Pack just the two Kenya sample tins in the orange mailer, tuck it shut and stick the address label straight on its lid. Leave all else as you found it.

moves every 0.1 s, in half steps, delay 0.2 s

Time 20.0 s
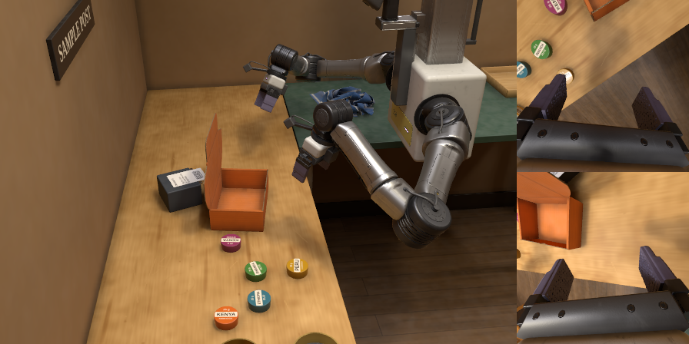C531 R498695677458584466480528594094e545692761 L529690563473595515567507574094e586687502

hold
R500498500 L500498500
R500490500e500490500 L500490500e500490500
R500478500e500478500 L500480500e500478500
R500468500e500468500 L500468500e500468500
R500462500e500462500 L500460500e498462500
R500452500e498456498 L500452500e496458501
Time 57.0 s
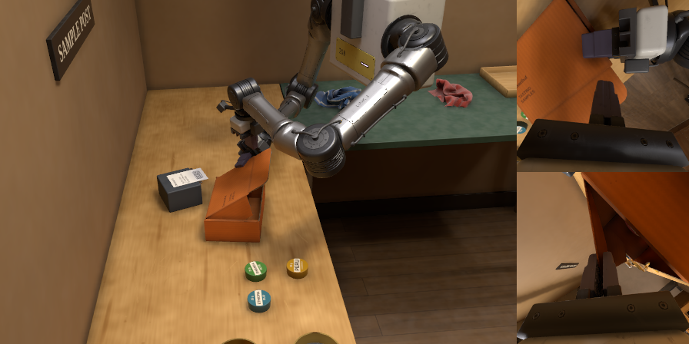C531 R481716614448534422558582497006e536701725 L490695612509598517577482561000e532659536

L501502498
L510514498
L522532496499502502500
L532542494497502505500
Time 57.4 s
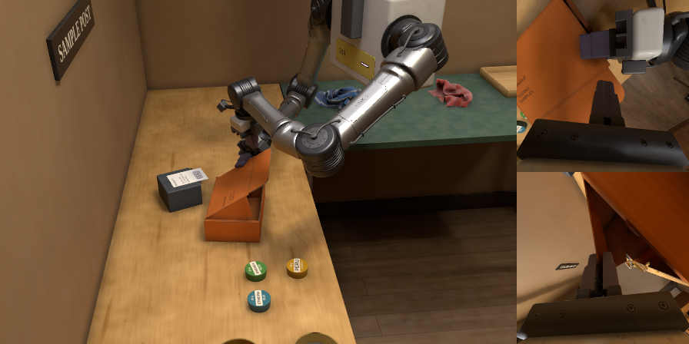C531 R480716613448535422558582498006e536701725 L491696611509598517577482561000e532659536

L535544493496500512500
L531544492493498517500
L529548488492498520500
L522554484490496524500
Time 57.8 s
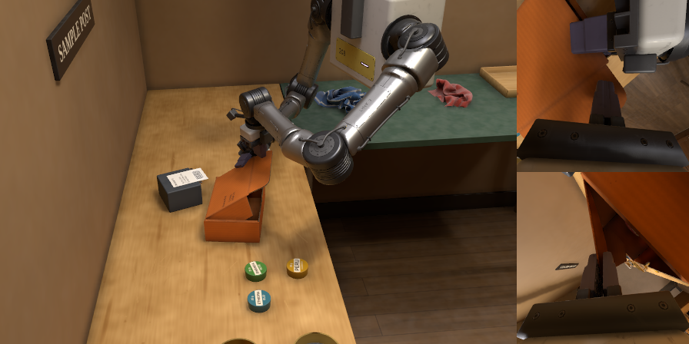C531 R481716613448535422557582498006e536701725 L497704610501599514579490561000e538664533

R497498501496502495500 L511558483489496526500
R497498501 L498554486488496523500
R499496502494500499500 L488550489490496515500
R504494502493500501500 L482548491493498505500
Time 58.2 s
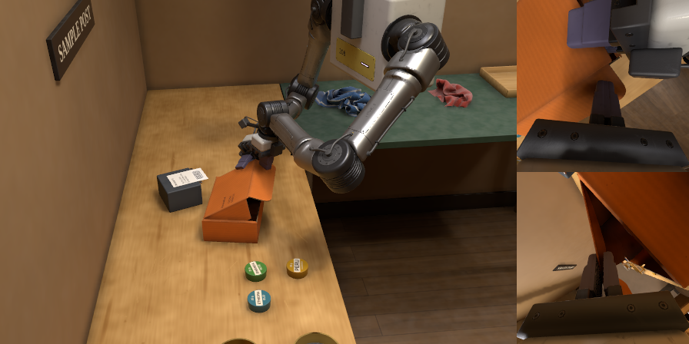C531 R481718613447536423556583499008e537702724 L499713608482598508577509563000e543668531

R506494501494500503500 L482544491496498500500
R511496501495498506500 L489542490
R515506501495496509500 L494534495
R516512499496498512500 L499528497
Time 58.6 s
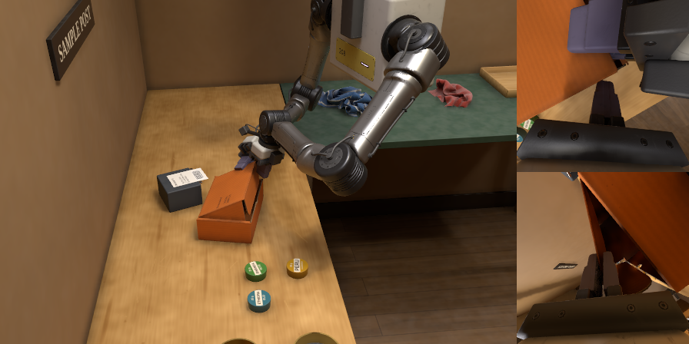C531 R480718613444531423550586498006e540703723 L496720607478597506577513563000e544670532

R516516499497498514500 L504526497
R516518499499498515500 L508526497
R516518499499498515500 L508528497
R513516500499498511500 L505522498
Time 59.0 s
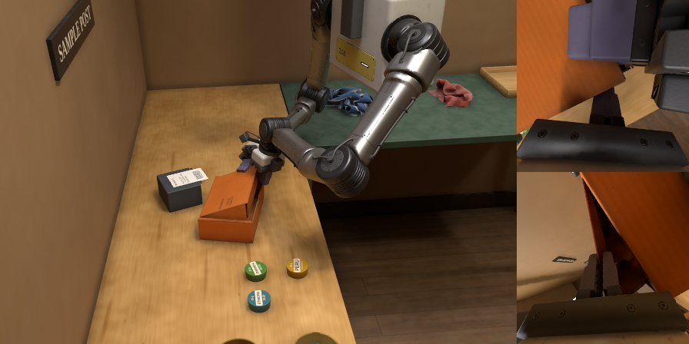C531 R482721613441524423539592499006e548705721 L498725607479598505577513563000e546672533

hold
hold
L496498498
L503478495499502502500
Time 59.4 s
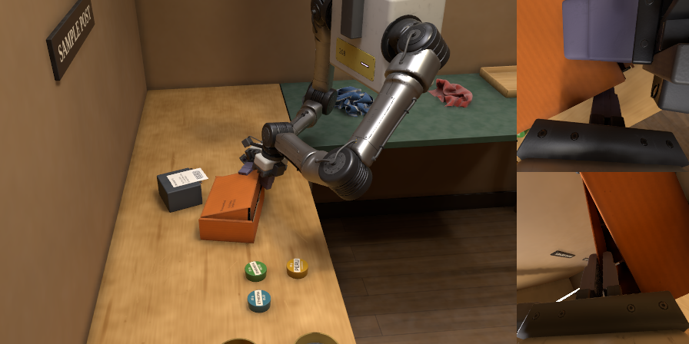C531 R483722613439520423532595499006e552705719 L499728607479598505577513563000e547673533

L506452492500504504500
L489430490503506506500
L469426491505510507500
L449438494504512509500
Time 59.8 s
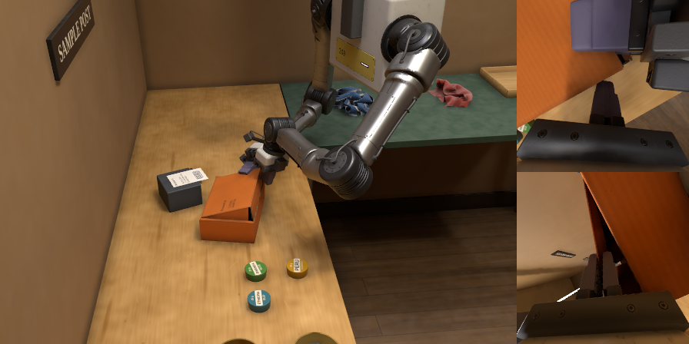C531 R483722613440520423533594499006e552705719 L499720606477597506578514561000e547670530

L443456497504514509500
L436486501504512509500
L427508502504512509500
L421524504503512508500
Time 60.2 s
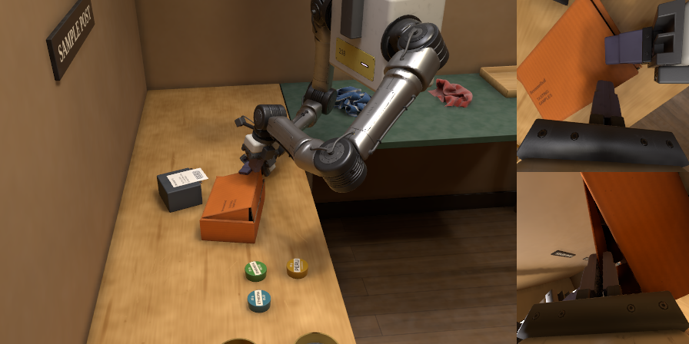C531 R483722613440520423533594499006e552705719 L487710605471595512582518554000e542664529

L424530503503510508500
L447536502503506506500
L473536500503504504500
L496534498
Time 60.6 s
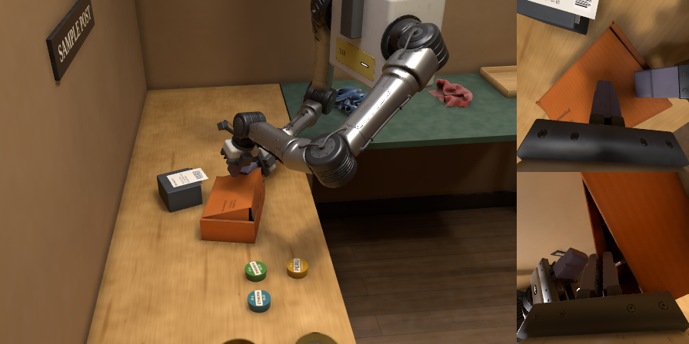C531 R483722613440520423533594499006e552705719 L472716605468593516585521548000e538664534

R504506502499500497510 L507528499
R504506502499500497509
L503506499
hold
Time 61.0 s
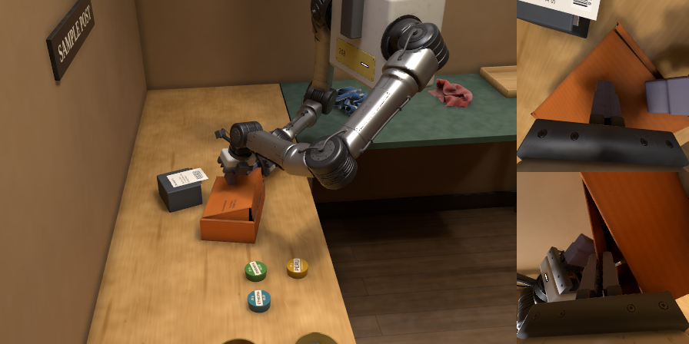C531 R483722613440520423533594499006e552705719 L472721605467593517585522548000e539666535

R504498502
R509496514
R515494528
R519496537
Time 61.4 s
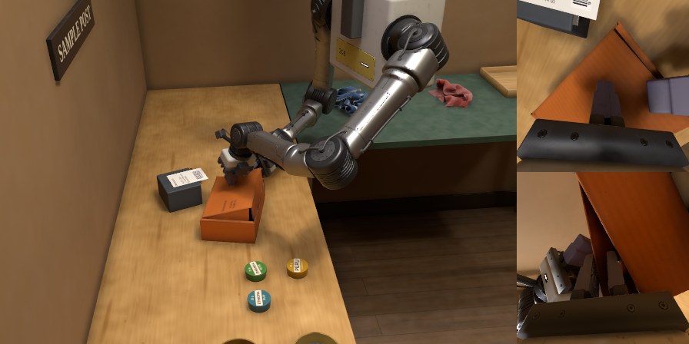C531 R484723614440521423534594499015e553705720 L472721605467593517585522548000e539667535

R521494538
R521496538
R521496538
R522496536
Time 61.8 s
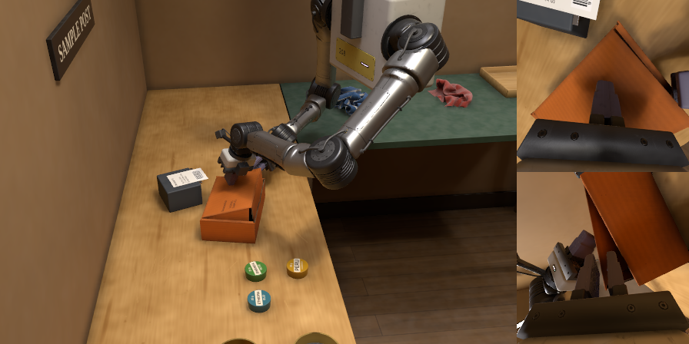C531 R488721622440521423534594499015e558702728 L472722605467593517585522548000e539666535

R518496534
R511498522
hold
hold
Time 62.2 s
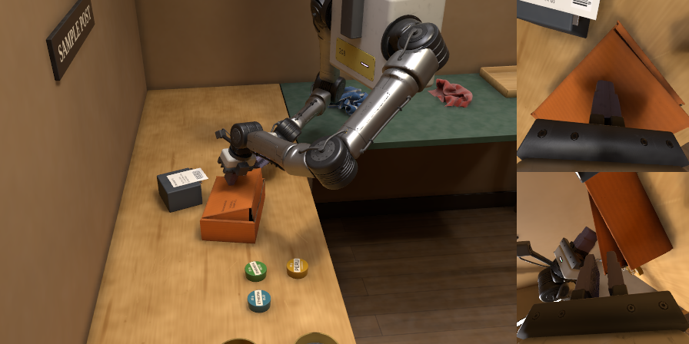C531 R492721629440521423534594499015e562699733 L472722605467593517585522548000e539666535

hold
R474484502503500499530 L507514499
R446466504508502497500 L511526497
R431458507510502498500 L510530498
R434462506511502497500 L506526497
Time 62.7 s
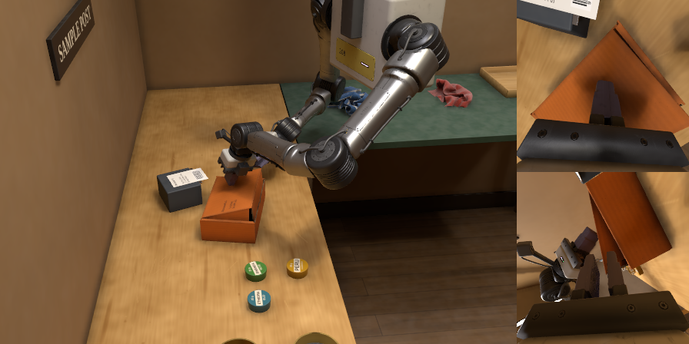C531 R488719629440522423535594500015e554699736 L473723605467593517585522548000e540668535

R437468503511504497500 L506524497
R439474504511508497500 L505520498
R444480503513510498500 L504512497
R451486504513510498500 L504508497
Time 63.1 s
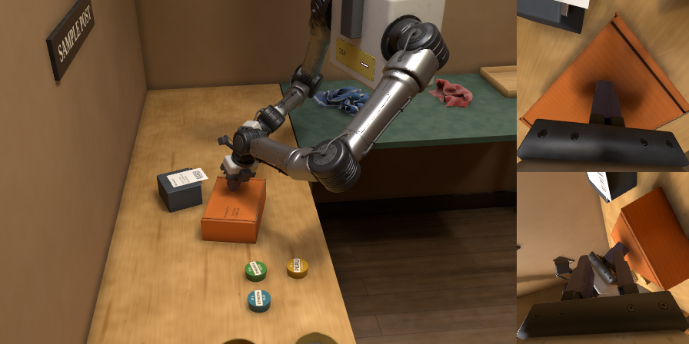C531 R474711630438529427537593506040e536695738 L473728604467593517585522548000e541669535

R456496502513512498500 L504488497
R463504501514514498500e484510474 L502468492
R469510499513516500500 L492454469
R470516500515518501500 L481458441
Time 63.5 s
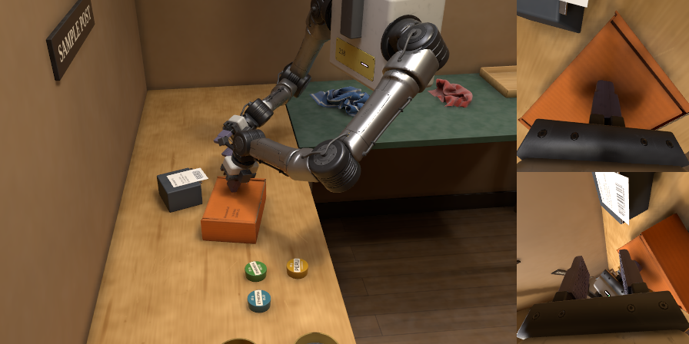C531 R463709631433537435539591512045e528695734 L474726604467593517585521548000e541668534

R476524499515520501500 L472468415
R484532501516522499500 L466478401
R491540500516524499500 L465482394
R494542499515522501500 L469484400
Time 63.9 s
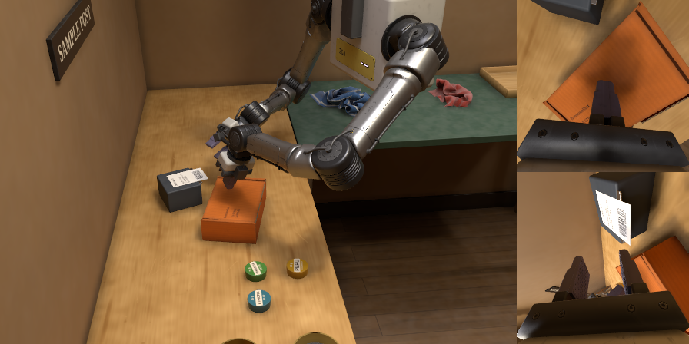C531 R458713631425543449541590516045e530700726 L469718590467593517585522548000e543661525

R498528499511514501500 L481488438
L492496480
hold
hold
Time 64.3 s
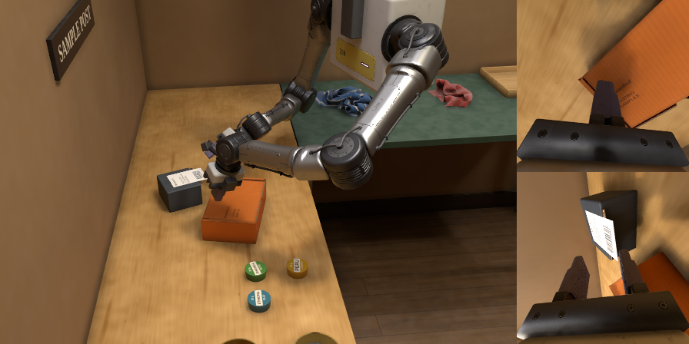C531 R457720631420547463543588519045e534703719 L464715573467593517585521548000e545657520

hold
R499500497
R493508496
R480524492
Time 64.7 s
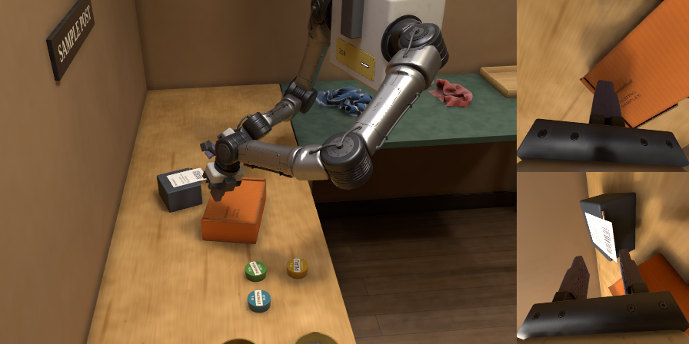C531 R457720631420547464543588519045e533703719 L464715574467593517585521548000e545657521

R470532484
R466526482
R467516485
R468508488 L500500500
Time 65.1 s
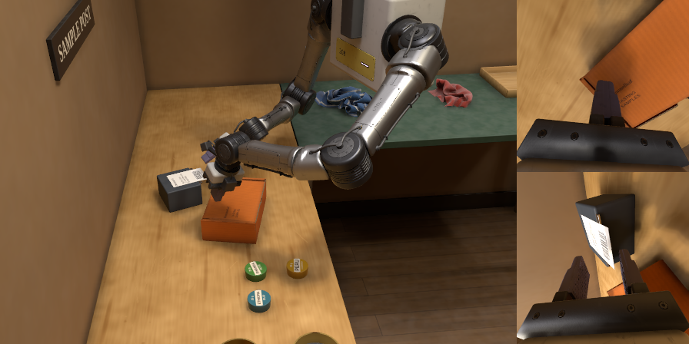C531 R452724629420547464543588519045e531703715 L464715574467593517585521548000e545657521

R476502490
R488500494
hold
hold
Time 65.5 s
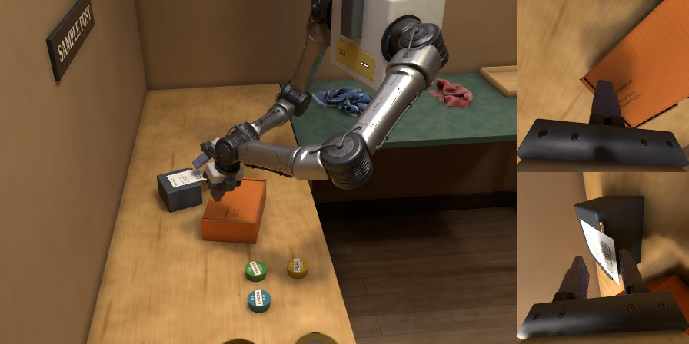C531 R446726626420547464543588519045e527703712 L464715574467593517585522548000e545657521

R502500501500500500460
R500500500500500500460
R500500500500500500460
R500500500500500500460
